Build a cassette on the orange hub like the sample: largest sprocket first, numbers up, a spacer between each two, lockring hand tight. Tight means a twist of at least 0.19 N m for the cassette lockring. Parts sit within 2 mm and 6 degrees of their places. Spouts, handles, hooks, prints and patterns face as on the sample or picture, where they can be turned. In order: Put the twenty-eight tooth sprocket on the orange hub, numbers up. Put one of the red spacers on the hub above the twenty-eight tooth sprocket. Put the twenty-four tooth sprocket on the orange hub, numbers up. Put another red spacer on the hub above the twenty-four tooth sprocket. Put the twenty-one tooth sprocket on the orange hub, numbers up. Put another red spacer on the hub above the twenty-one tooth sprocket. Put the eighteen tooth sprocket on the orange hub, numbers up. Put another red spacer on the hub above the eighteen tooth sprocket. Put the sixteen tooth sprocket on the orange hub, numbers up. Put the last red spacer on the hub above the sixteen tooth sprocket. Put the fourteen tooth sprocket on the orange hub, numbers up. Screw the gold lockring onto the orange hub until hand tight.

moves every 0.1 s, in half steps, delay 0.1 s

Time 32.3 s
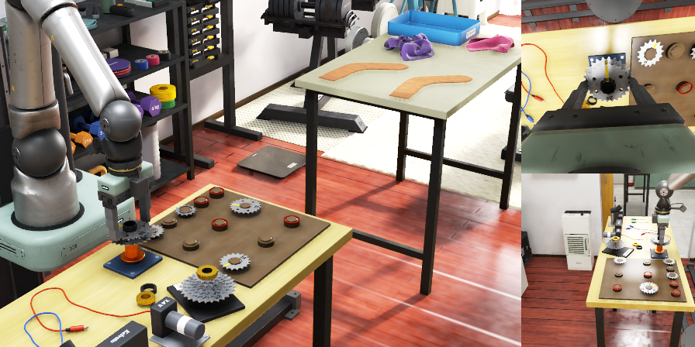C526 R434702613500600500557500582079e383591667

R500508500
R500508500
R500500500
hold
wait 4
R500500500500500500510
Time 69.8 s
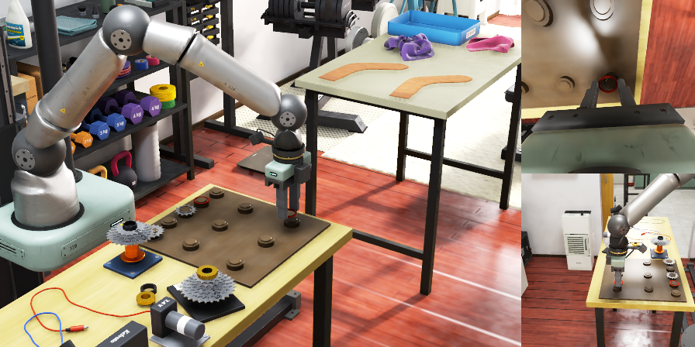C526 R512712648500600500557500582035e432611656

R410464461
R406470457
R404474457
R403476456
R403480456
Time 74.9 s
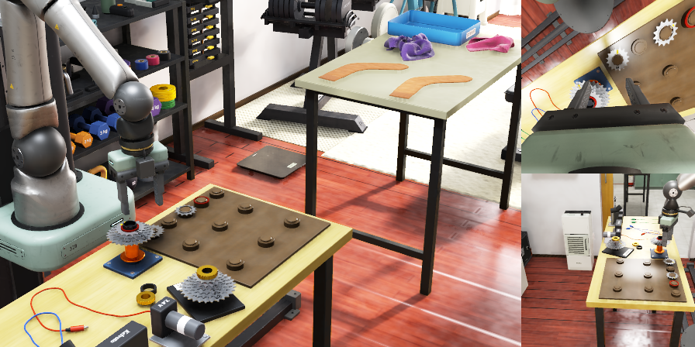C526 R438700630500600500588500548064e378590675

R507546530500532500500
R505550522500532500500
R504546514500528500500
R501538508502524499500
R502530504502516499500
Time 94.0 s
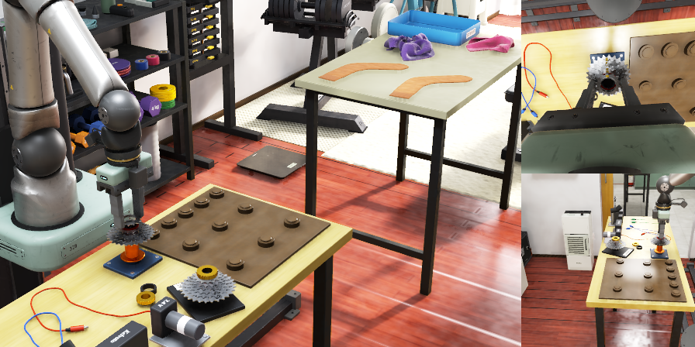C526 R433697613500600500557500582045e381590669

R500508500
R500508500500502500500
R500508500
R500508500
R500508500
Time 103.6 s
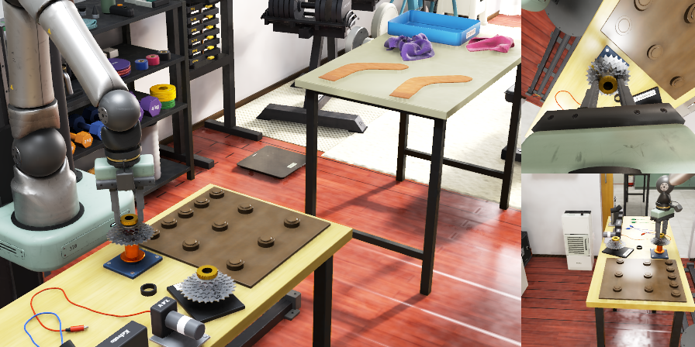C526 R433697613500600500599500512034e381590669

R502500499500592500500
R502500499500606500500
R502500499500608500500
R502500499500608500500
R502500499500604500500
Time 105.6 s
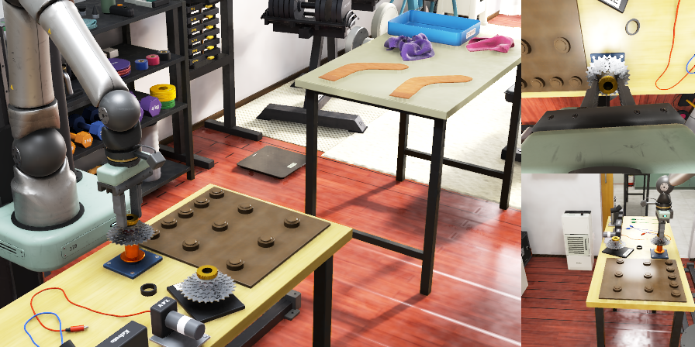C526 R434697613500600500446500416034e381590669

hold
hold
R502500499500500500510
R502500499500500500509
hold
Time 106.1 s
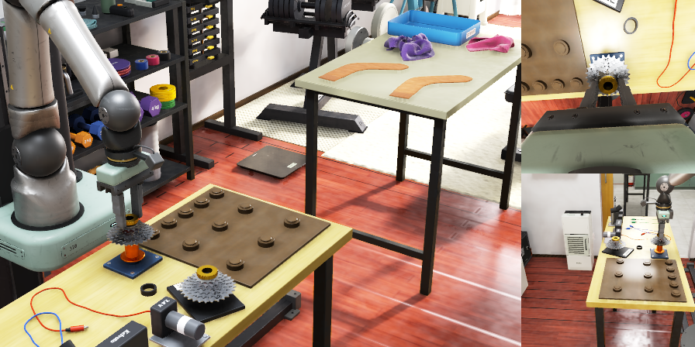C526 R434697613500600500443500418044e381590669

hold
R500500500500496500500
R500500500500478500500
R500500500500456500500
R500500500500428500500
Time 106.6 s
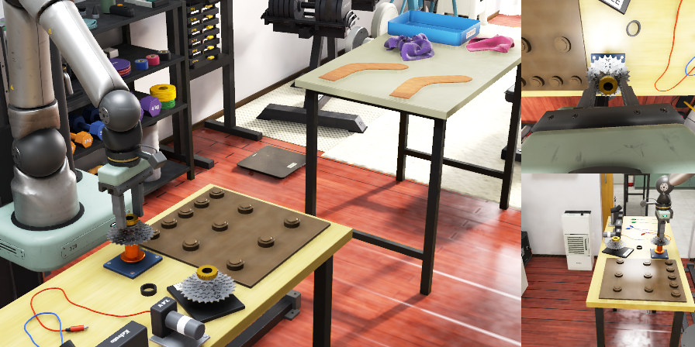C526 R434697613500600500453500411043e381590669

R498500501500406500500
R498500501500398500500
R500500500500398500500
R502500499500396500500
R500500500500396500500
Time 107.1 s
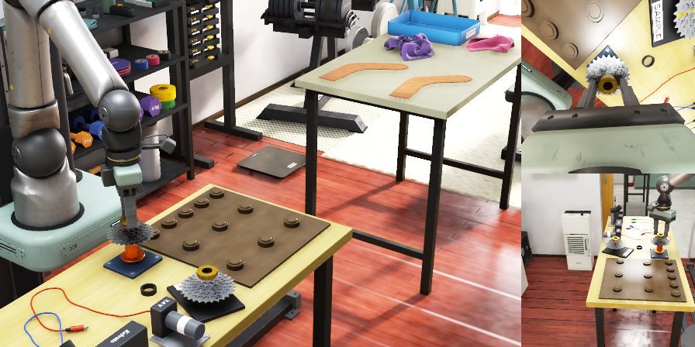C526 R434697613500600500540500408043e381590669

R500500500500396500500
R500500500500396500500
R500500500500396500500
R500500500500398500500
R500498500501398502500
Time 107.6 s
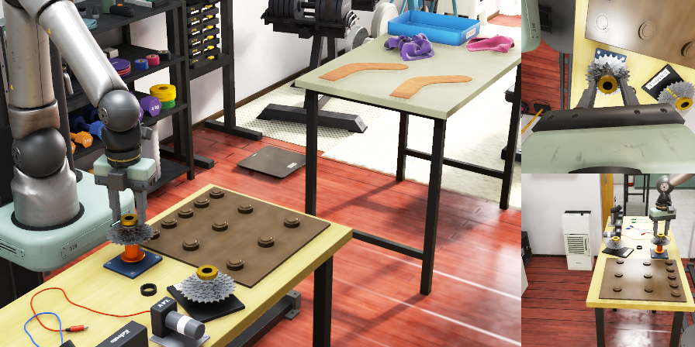C526 R434697613500600500598500482043e381590669

R500500500501396502500
R500500500500396500500
R500500500500396500500
R500500500500396500500
R500500500500398500500
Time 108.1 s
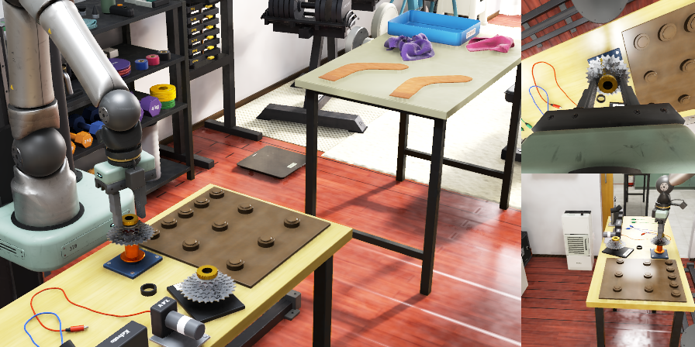C526 R434697613500600500569500572043e381590669

R500500500500398500500
R500500500500396500500
R500500500500396500500
R500500500500396500500
R500500500500396500500
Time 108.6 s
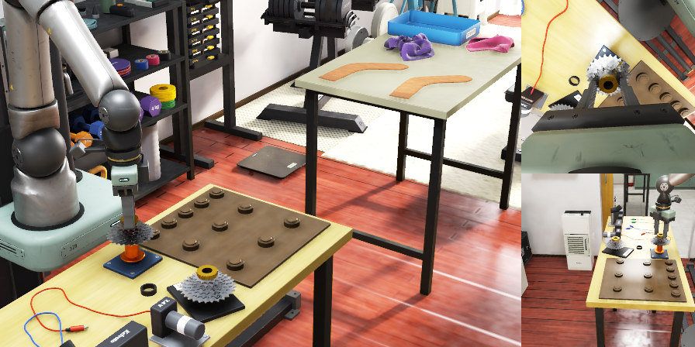C526 R434697613500600500479500598043e381590669

R500500500500396500500
R500500500500396500500
R500500500500398500500
R500500500500398500500
R500500500500396500500
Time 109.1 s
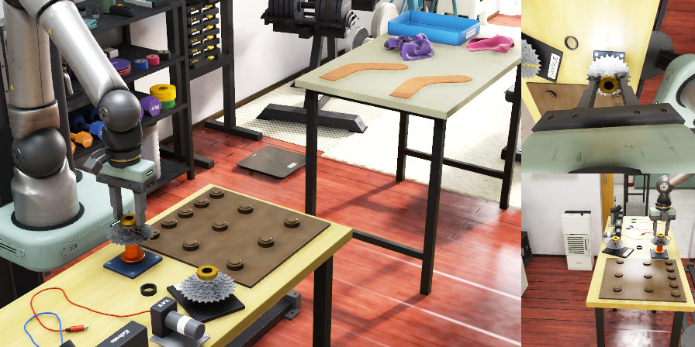C526 R434697613500600500407500537043e381590669

R500500500500396500500
R500500500500400500500
R500500500500418500500
R500500500500442500500
R500500500500468500500
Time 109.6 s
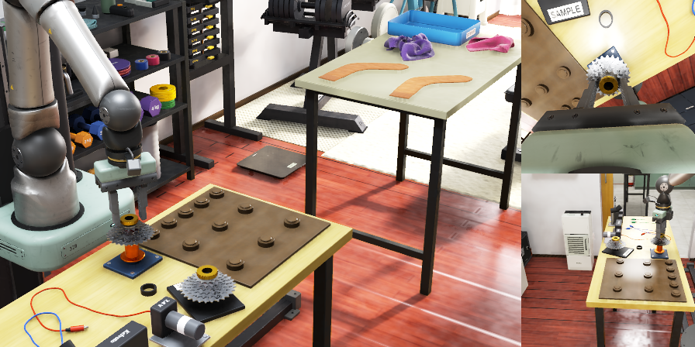C526 R434697613500600500412500452043e381590669

hold
hold
R498502501500500500460
R498502501500500500460
R500500500500502500460
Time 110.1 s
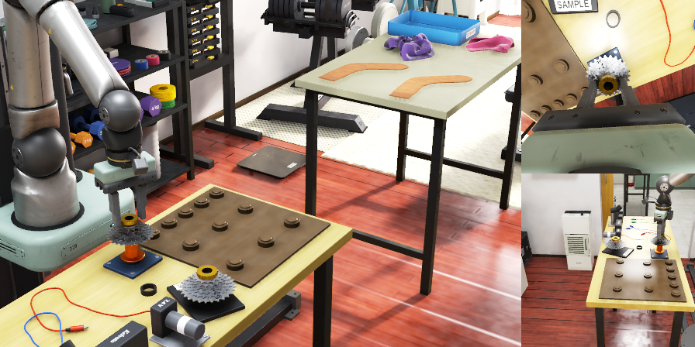C526 R433697613500600500417500444034e381590669

R500500500500502500490
R500500500499504498490
R500500500500522500490
R500500500500544500500
R500500500500572500500
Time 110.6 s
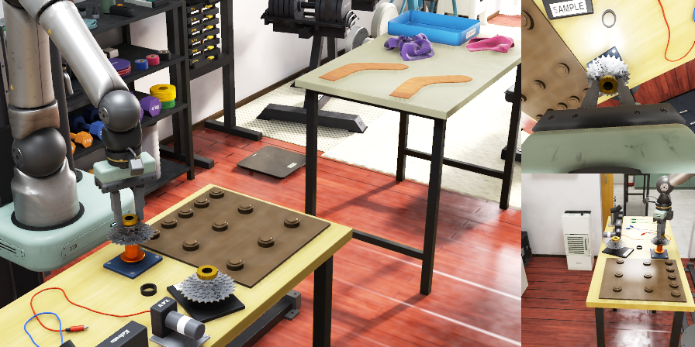C526 R433697613500600500411500455033e381590669

R500500500500592500500
R500498500500602500500
R500498500500604500500
R500498500500604500500
R500498500500604500500
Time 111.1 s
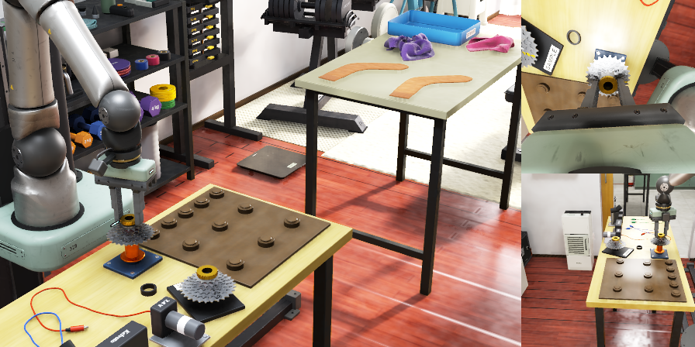C526 R433697613500600500409500541033e381590669

R500498500500604500500
R500498500500604500500
R500498500500602500500
R500498500500604500500
R500498500500604500500
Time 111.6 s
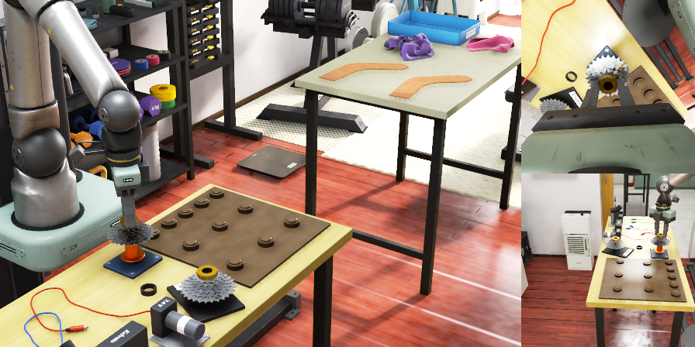C526 R433697613500600500483500599033e381590669

R502498499500604500500
R502498499500604500500
R502498499500604500500
R500498500500602500500
R500498500500602500500
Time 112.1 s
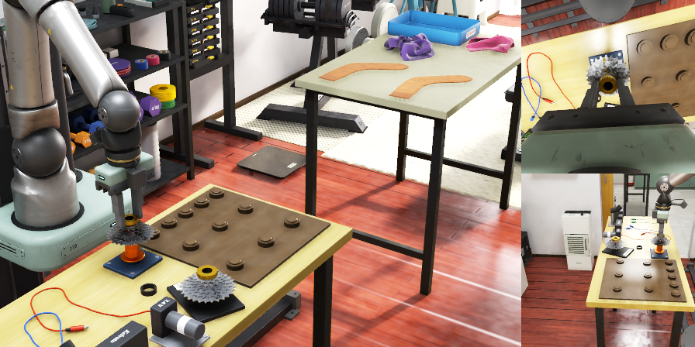C526 R433697613500600500573500568033e381590669

R500498500500604500500
R500498500500604500500
R500498500500604500500
R500498500500604500500
R500498500500604500500
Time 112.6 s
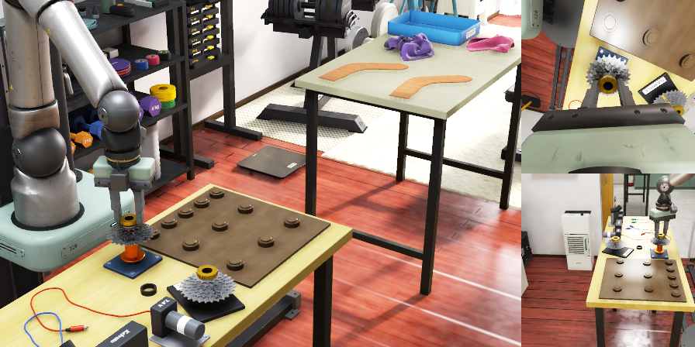C526 R433697613500600500597500477033e381590669

R500498500500604500500
R500498500500602500500
R500498500500602500500
R500498500500604500500
R500498500500606500500
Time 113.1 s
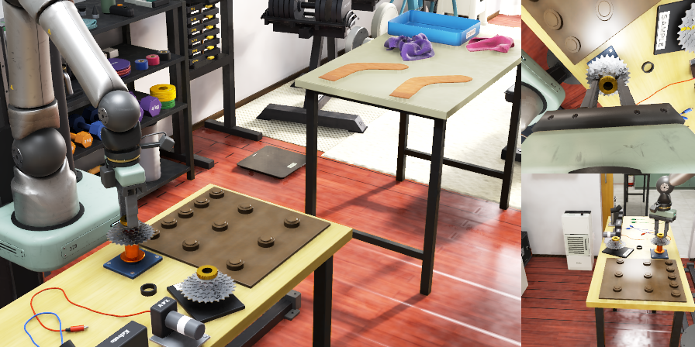C526 R433697613500600500535500406033e381590669

R500498500500604500500
R500498500500600500500
R500498500500582500500
R500498500500558500500
R500498500500532500500
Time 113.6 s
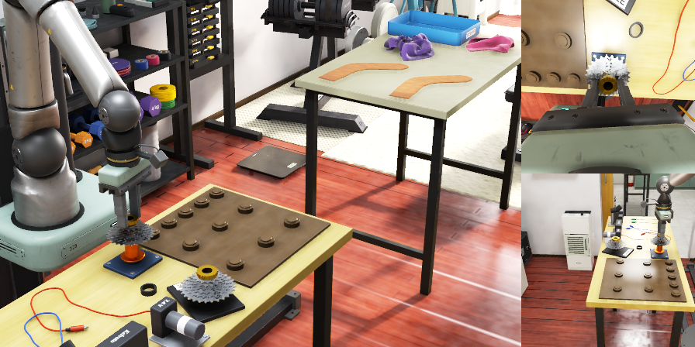C526 R433697613500600500451500413033e381590669

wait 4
R500496500
hold
hold
R500496500500500500510
hold
hold
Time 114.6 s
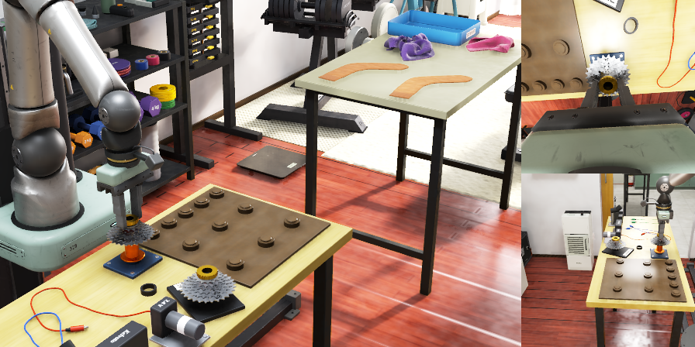C526 R433697613500600500443500418036e381590669

hold
R500500500500488500500
R500500500500466500500
R500500500500442500500
R500500500500418500500
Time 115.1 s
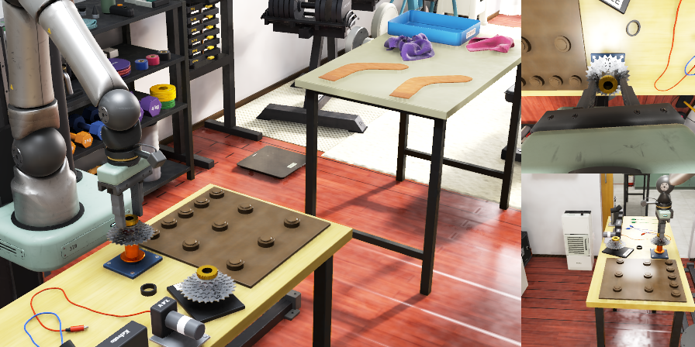C526 R434697613500600500454500411043e381590669

R500500500500402500500
R500500500500396500500
R500500500501396502500
R500500500501398502500
R500500500500396500500
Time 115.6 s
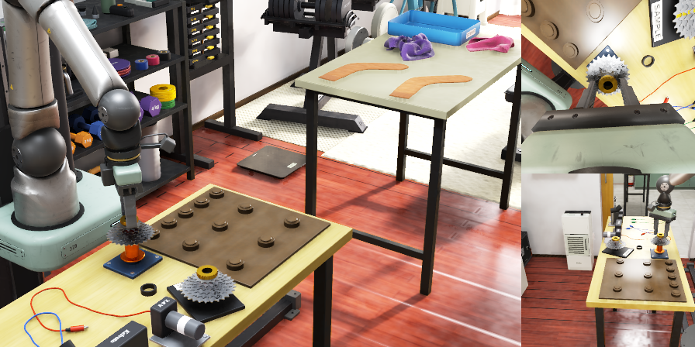C526 R434697613500600500540500408043e381590669

R500500500500396500500
R500500500500396500500
R500500500500396500500
R500500500500396500500
R500500500500396500500
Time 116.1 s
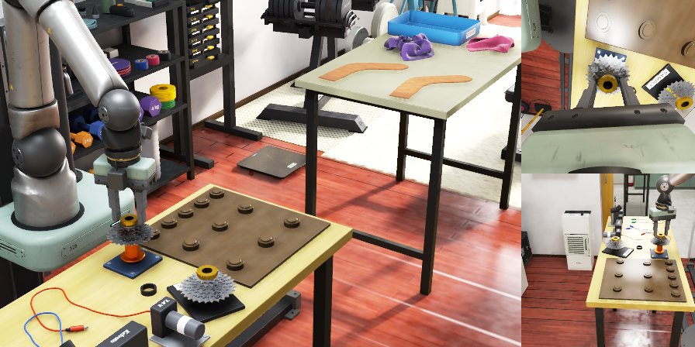C526 R434697613500600500598500482043e381590669

R500500500500398500500
R500500500501398502500
R500500500501396502500
R500500500500396500500
R500500500500396500500
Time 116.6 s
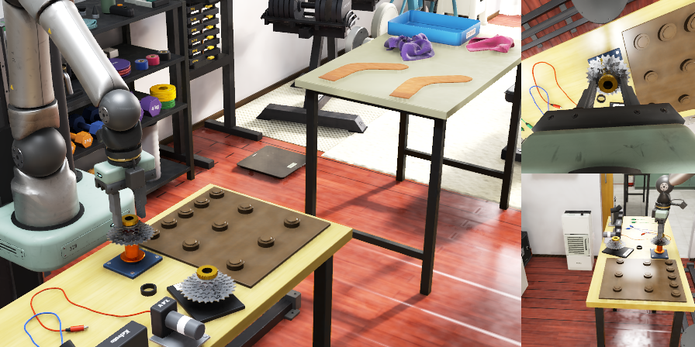C526 R434697613500600500569500572043e381590669

R500500500500398500500
R500500500500398500500
R500500500500396500500
R500500500500396500500
R500500500500396500500
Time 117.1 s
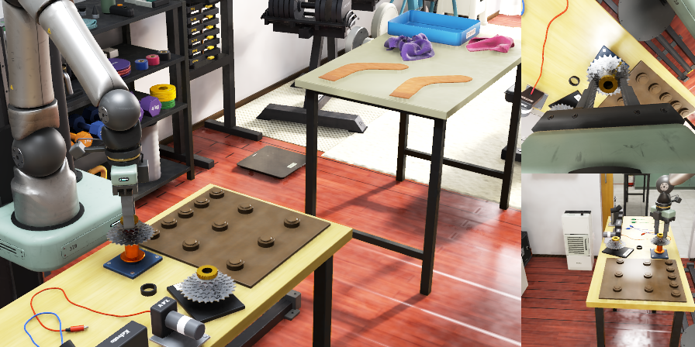C526 R434697613500600500478500598043e381590669

R500500500500398500500
R500500500500398500500
R500500500500396500500
R500500500500396500500
R500500500500396500500
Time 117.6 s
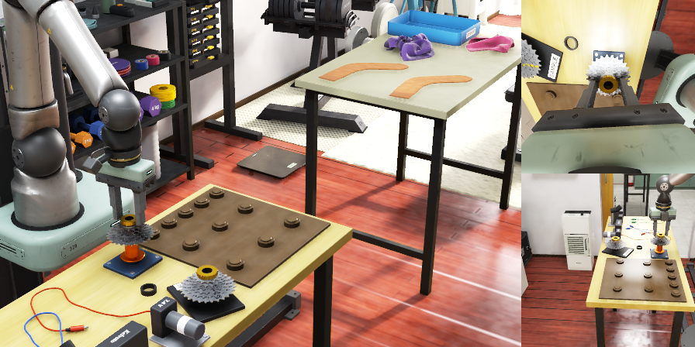C526 R434697613500600500407500536043e381590669

R500500500500398500500
R500500500500408500500
R500500500500428500500
R500500500500456500500
R500502500500482500500
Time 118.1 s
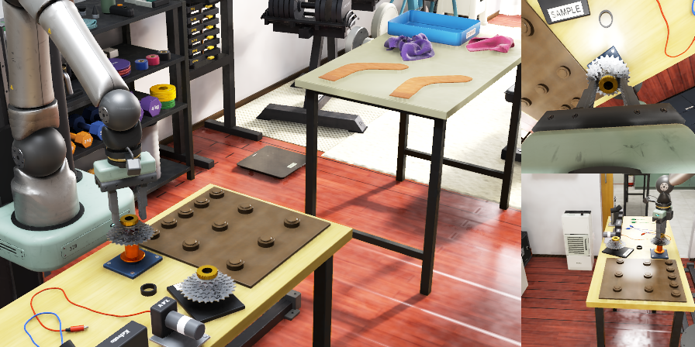C526 R434697613500600500412500452043e381590669

hold
hold
R500500500500500500460
R500500500500500500460
R500500500500500500490
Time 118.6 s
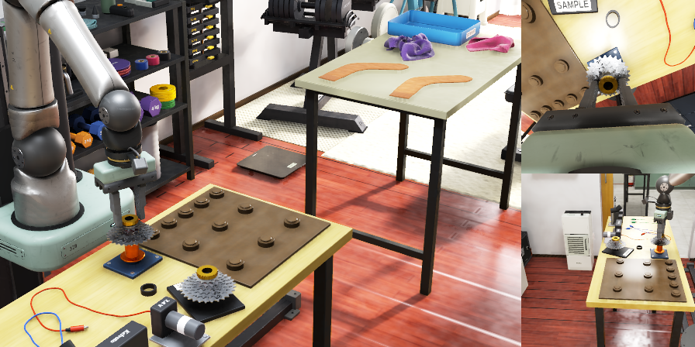C526 R434697613500600500417500445034e381590669

R500500500500500500490
R500500500500504500490
R500500500500522500500
R500500500500544500500
R500500500500572500500
R500500500500594500500
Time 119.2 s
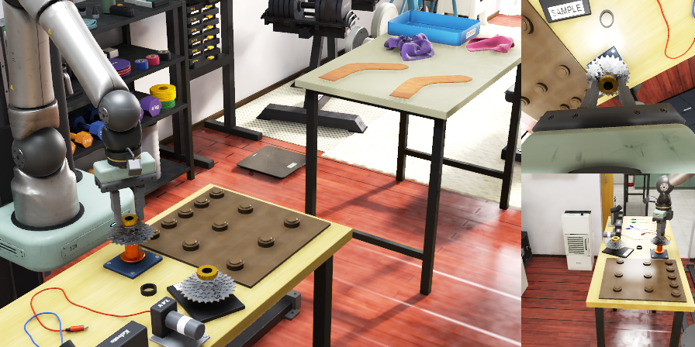C526 R434697613500600500409500460034e381590669

R500500500500602500500
R500500500500602500500
R500500500500604500500
R500500500500604500500
R500500500500604500500
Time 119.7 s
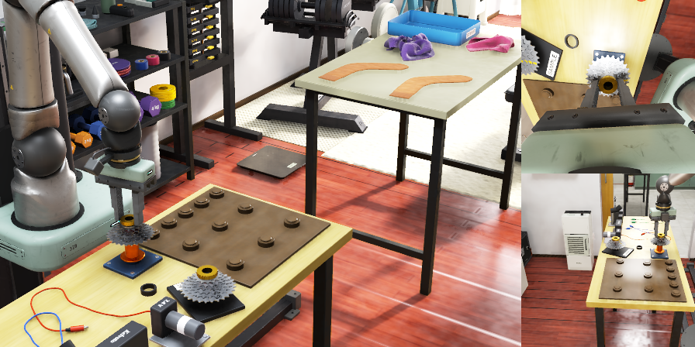C526 R433697613500600500413500550034e381590669

R502500499500604500500
R502500499500604500500
R502500499500604500500
R502500499500604500500
R502500499500604500500
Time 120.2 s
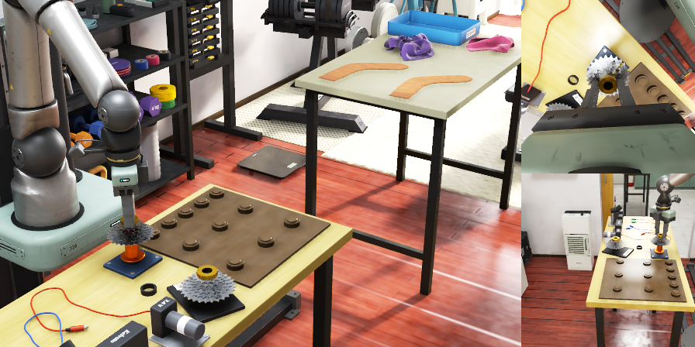C526 R433697613500600500494500600034e381590669

R502500499500604500500
R502498499500602500500
R502498499500602500500
R502498499500604500500
R502498499500604500500
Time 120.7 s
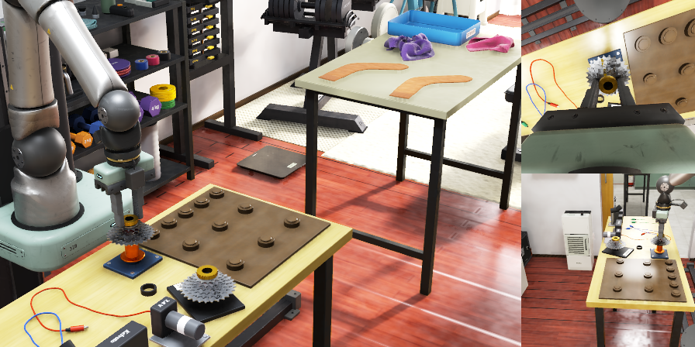C526 R433697613500600500579500561034e381590669

R501498497500604500500
R501498497500604500500
R501498497500604500500
R501498497500604500500
R499498498500604500500
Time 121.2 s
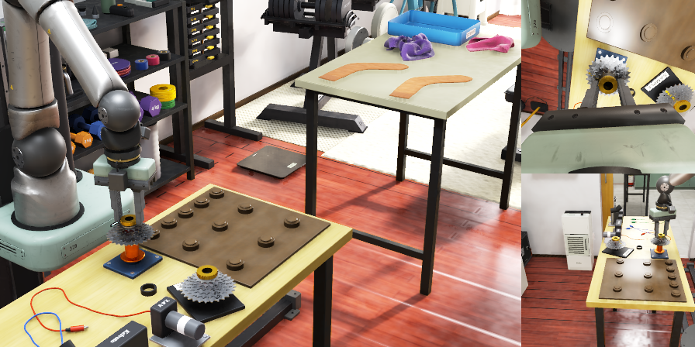C526 R434697613500600500595500467034e381590669

R499498498500604500500
R499498498500604500500
R499498498500604500500
R499498498500604500500
R500498500500604500500
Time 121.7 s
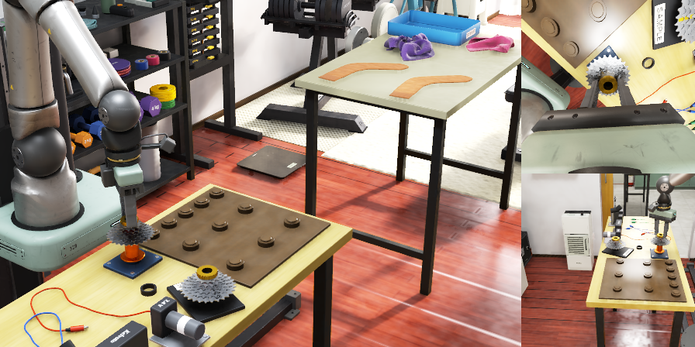C526 R434697613500600500525500403034e381590669

R500498500500600500500
R500498500500580500500
R500498500500558500500
R500498500500532500500
hold
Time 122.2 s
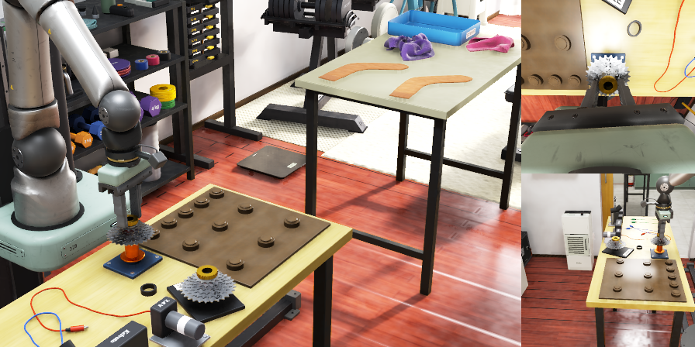C526 R434697613500600500447500415034e381590669

hold
R500498500500500500510
R500498500500500500509
hold
hold
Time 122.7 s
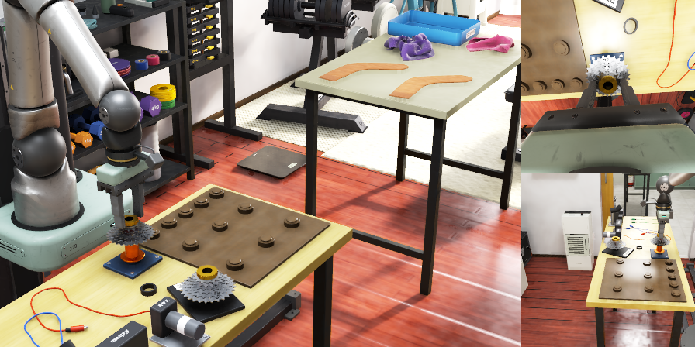C526 R434697613500600500443500418043e381590669

R500500500500496500500
R500500500500478500500
R500500500500456500500
R500500500500428500500
R500500500500406500500
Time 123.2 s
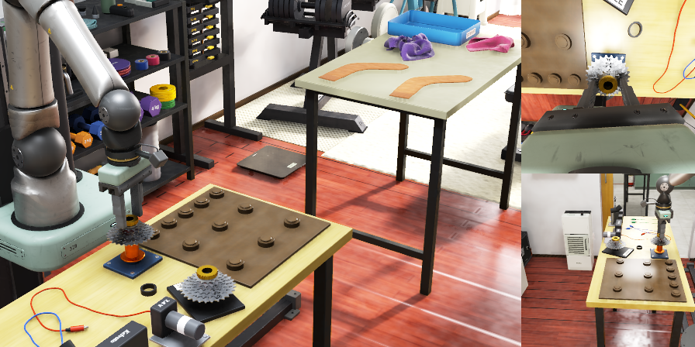C526 R434697613500600500458500409043e381590669

R500500500500400500500
R500500500500398500500
R500500500500396500500
R500500500500396500500
R500500500501396502500
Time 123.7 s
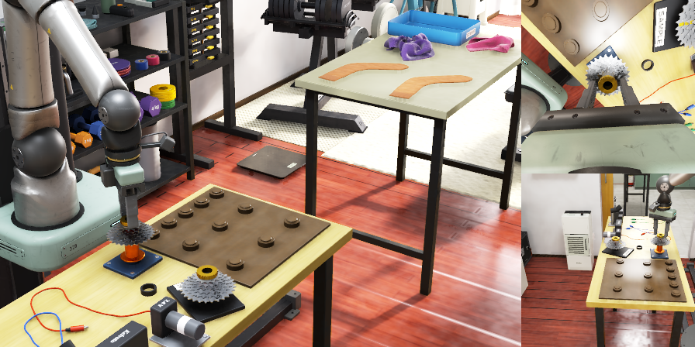C526 R434697613500600500549499413043e381590669

R500500500501396502500
R500500500500398500500
R500500500500398500500
R500500500500396500500
R500500500500396500500
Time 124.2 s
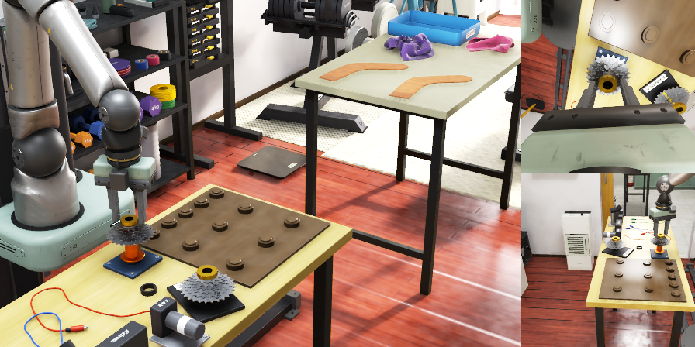C526 R434697613500600500600500492043e381590669

R498500501500398500500
R500500500500398500500
R500500500500396500500
R500500500500396500500
R500500500500396500500
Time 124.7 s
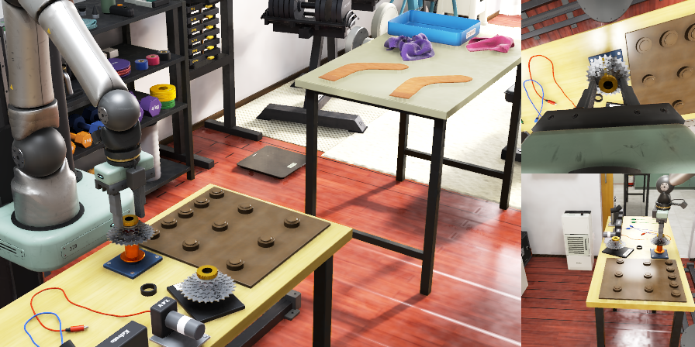C526 R434697613500600500562500579043e381590669

R500500500500396500500
R500500500500396500500
R500500500500398500500
R500500500498398501500
R500500500498396501500
